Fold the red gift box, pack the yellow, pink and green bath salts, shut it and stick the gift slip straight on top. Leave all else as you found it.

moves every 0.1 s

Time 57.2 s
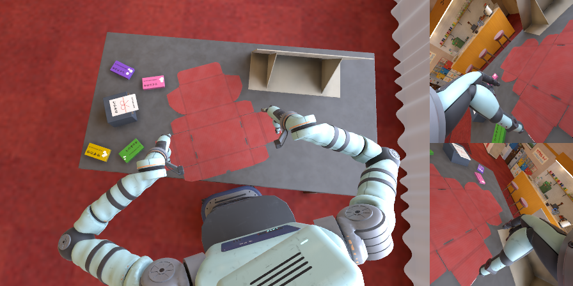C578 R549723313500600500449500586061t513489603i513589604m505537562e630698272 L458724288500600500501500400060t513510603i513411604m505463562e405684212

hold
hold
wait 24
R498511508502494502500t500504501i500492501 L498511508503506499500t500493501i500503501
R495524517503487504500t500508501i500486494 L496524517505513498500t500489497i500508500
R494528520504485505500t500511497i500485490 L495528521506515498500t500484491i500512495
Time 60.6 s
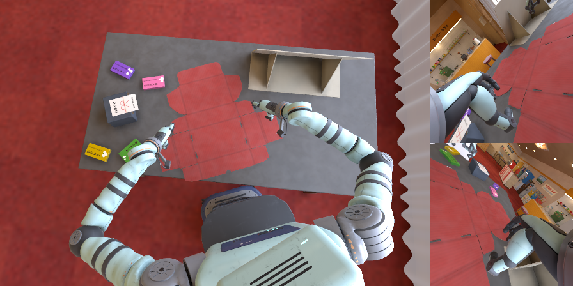C578 R544745329487599506422486560030t513510593i513568592m505537562e627703270 L454745304509599512465514408030t513490591i513430593m505463562e408691213

R494528521504485506500t500502499i499500500m500500501 L495528521506515498500t500493499i501506497m500500498
R494528521504485505500t500511494i501493497m500500499 L494527521506514498500t500499500i500499500m501500500
R495527521504486505500t499498496i499505501m500500501 L493527522507514498500t500502500i500499500m500500501
R495527521505486505500 L494526521507514498500m500500501
R494525519505487504500t500494500i499505501 L496525518506514498500t500502500
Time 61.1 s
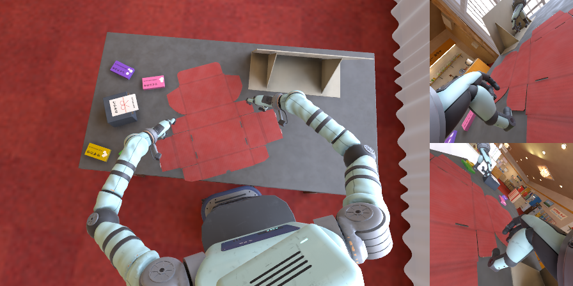C578 R540761341475597507410474535025t513514591i513565591m505537562e614706276 L451761316517597519442525422028t513488591i513432591m505463562e418699224

R495524515504488504500 L497524515505512499500
R496521510503492503500 L499522510504508499500
R497519505502495501500 L501519505502504500500
R498515501 L501515502501502501500
R498511498 L501512500
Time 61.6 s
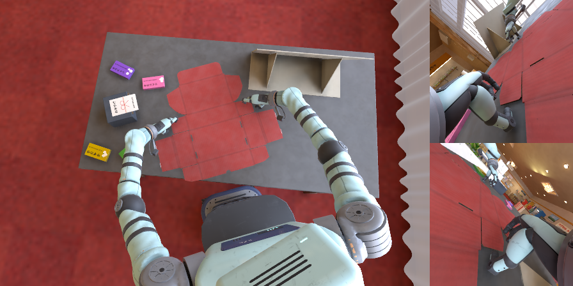C578 R537773347469595507407469521028t513511591i513567591m505537562e596709279 L450773322522595521433531433029t513489591i513432591m505463562e433706235

R500507498 L502507498
Rt499500500 L502506498
R499506500
Lt504502501
Rt501498500
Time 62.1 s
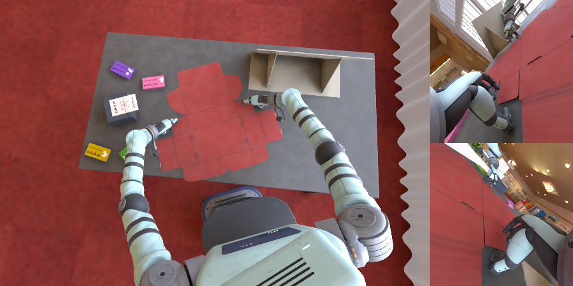C578 R537774346471595507407470522027t512512590i513567591m505537562e594708280 L450774322521595522432530433027t511487590i513432591m505463562e435706236

Lt504503501
Rt502498500 L502505500
R497504499 L506504501
R494503499t503498500 L510503502
R492502498 L512502503t504502500
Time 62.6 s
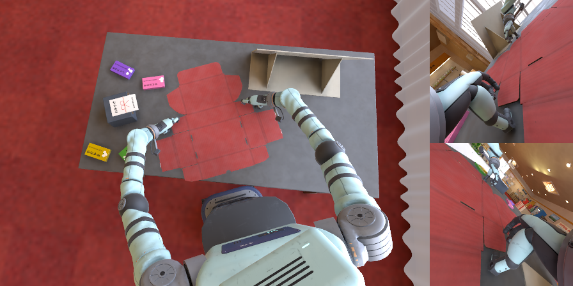C578 R536774346471595507407470521028t512511590i513567591m505537562e594708280 L452774322520596521432529433029t511489591i513432591m505463562e435706236

R493500498t503498500 L511500502
R495494499500503502500 L507495501501497498500t504502500
R496488499499505500500 L505488501500494499500
R495484497498504494500 L507484501495496504500t505499499
R493484495496501487500t503502500 L510484500490499509500t504497499
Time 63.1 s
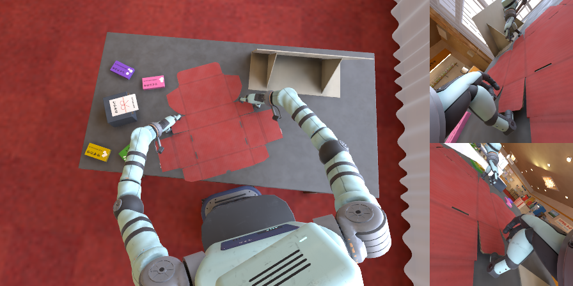C578 R534770347476597507407475526032t512508591i513567591m505537562e599708280 L454770324517597518435525429033t512493591i513432591m505463562e431704234

R490485495495500484500 L512485501488499511500t504496499e490471521
R488487496495501483500t504504499 L513486503487499512500t504495499
R487489496495501483500 L513488503487499512500t504495498
R488491496496501487500t505505498 L512492503489499509500t504495498
R497499498499501499500t505505498 L505499500498500500500t504495498
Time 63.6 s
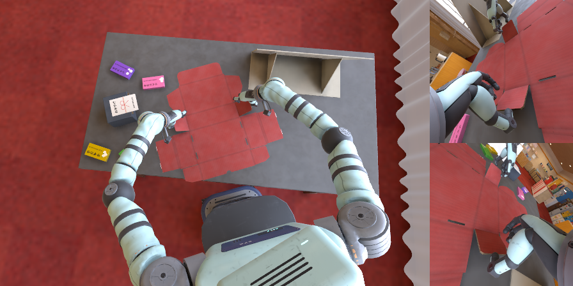C578 R531764345506600499404506527030t512509591i513567591m505537562e596697288 L458764325496600496433494426031t514491591i513432591m505463562e429690245

R506508500503500512500t505505498 L497507497509500491500
R510514501505500520500 L492514495515499486500
R510516501506501522500 L491516495517499484500t502496498
R508516501506502519500 L492516497515499487500
R506513500505501514500 L494514497511499490500
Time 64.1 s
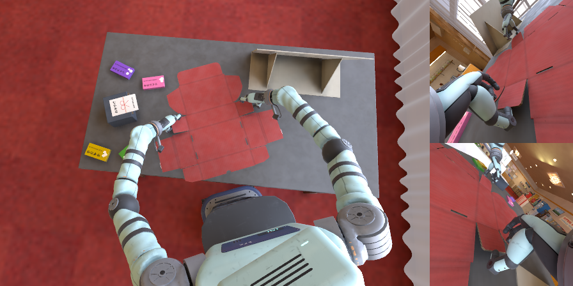C578 R535770346476597506407475526027t514512590i513567591m505537562e599707280 L454769323517597518435525429028t514488590i513432591m505463562e430703234

R504509500503501510500 L497509498508499493500t502498499
R503505499502501507500 L499505498505499496500
R501502498t501500500 L500502498503499498500t501500500
L501499498t500501500
Rt500498500 Lt500502500
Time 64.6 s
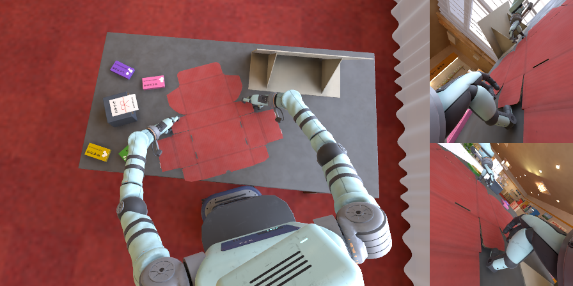C578 R536773347466593509410464526026t515513590i513567591m505537562e597710278 L453773323524593526438536431026t515486590i513432591m505463562e433708232

Lt500502500
Rt499498500 Lt500502500
Lt499502500
Rt498498500
Rt498499500 Lt499501500
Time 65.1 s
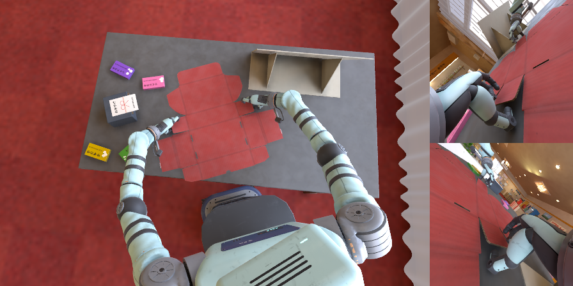C578 R536773347466593510410464526028t514511590i513567591m505537562e597710278 L453773323524593527438536430029t514489590i513432591m505463562e433708232

L500498498
hold
hold
hold
R495498496500498500500 L505498500500502500500
R490498494500497500500 L511498501500504500500
